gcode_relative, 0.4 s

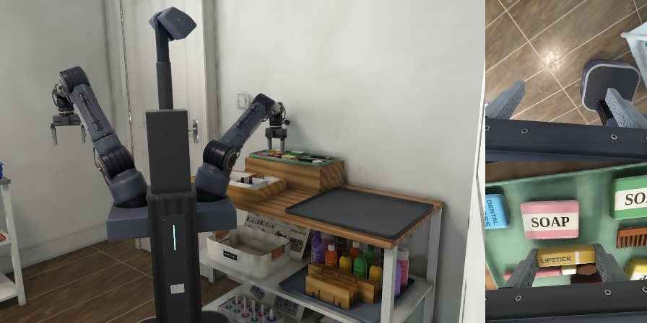R 523 -561 151, 0 0 -100, -81 -59 0, 71. L 400 436 275, 0 0 -100, 0 -100 0, 110. Base. Camera -1534 2 552, 96 -18 -21, -19 -98 -2

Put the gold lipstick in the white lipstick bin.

T1 G91 G1 X0.0 Y-0.4 Z14.3 A0.0 B0.0 C0.0 S63.5
